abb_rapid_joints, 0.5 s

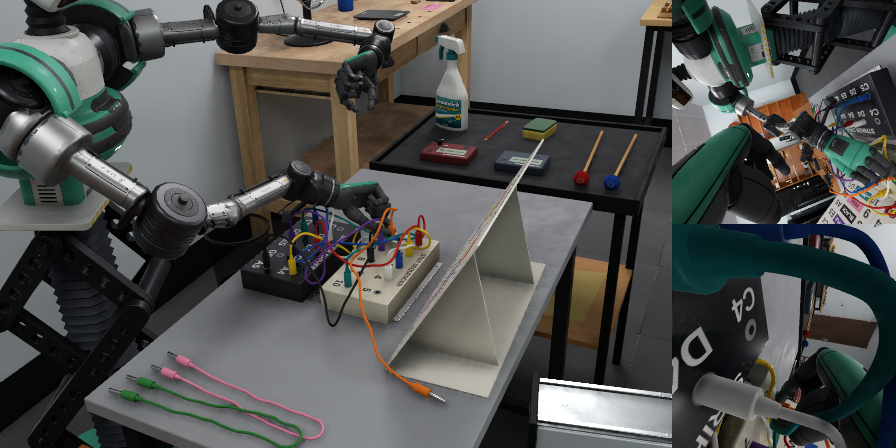R joints 54 13 -79 77 -6 -50 9, 600 39 864, 70 -39 -60, 48 88 0, 0, tips 12 37 124, 16 57 125, 7 45 62, -10 43 56, -22 42 51. L joints 95 30 -120 30 0 110 -6, 560 202 1076, 26 -86 -43, 95 30 -1, 8, tips 15 -30 124, 15 -63 125, 6 -43 74, -10 -40 66, -22 -39 59. Torso joints 314. Base. Camera 580 -1249 1550, -6 89 -46, 100 3 -7
T_ROB_R: MoveAbsJ [54.1,12.9,-79.4,76.7,-5.9,-49.9,9.3], vmax, fine, tool0;
T_ROB_R: g_MoveTo 0.0;
T_ROB_R: Set_thumb [12.1,36.7,123.6];
T_ROB_R: Set_index [15.9,57.0,125.4];
T_ROB_R: Set_middle [6.8,45.4,62.4];
T_ROB_R: Set_ring [-10.0,42.9,55.8];
T_ROB_R: Set_little [-21.9,41.6,50.5];
T_ROB_L: MoveAbsJ [95.3,30.2,-120.5,29.7,0.3,109.9,-5.5], vmax, fine, tool0;
T_ROB_L: g_MoveTo 8.4;
T_ROB_L: Set_thumb [15.3,-29.9,124.1];
T_ROB_L: Set_index [15.2,-63.3,125.4];
T_ROB_L: Set_middle [6.3,-43.3,74.1];
T_ROB_L: Set_ring [-9.9,-40.4,65.8];
T_ROB_L: Set_little [-21.5,-38.8,59.4];
Set_torso [314.1];
Set_base [0.0,0.0,0.0];

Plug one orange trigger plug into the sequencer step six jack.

T_ROB_R: MoveAbsJ [54.3,13.0,-79.3,77.2,-4.7,-50.8,8.4], vmax, fine, tool0;
T_ROB_R: Set_thumb [10.8,35.7,123.5];
T_ROB_R: Set_index [15.9,57.8,125.3];
T_ROB_R: Set_middle [6.8,45.4,62.3];
T_ROB_R: Set_ring [-10.5,42.5,55.5];
T_ROB_R: Set_little [-21.3,40.8,50.9];
T_ROB_L: MoveAbsJ [95.4,30.3,-120.5,29.9,0.3,109.8,-5.5], vmax, fine, tool0;
T_ROB_L: g_MoveTo 8.5;
T_ROB_L: Set_thumb [15.1,-29.4,124.5];
T_ROB_L: Set_index [15.2,-63.1,125.9];
T_ROB_L: Set_middle [6.2,-43.4,74.0];
T_ROB_L: Set_ring [-9.9,-40.3,65.2];
T_ROB_L: Set_little [-21.0,-39.5,58.8];
Set_base [0.1,0.0,0.0];
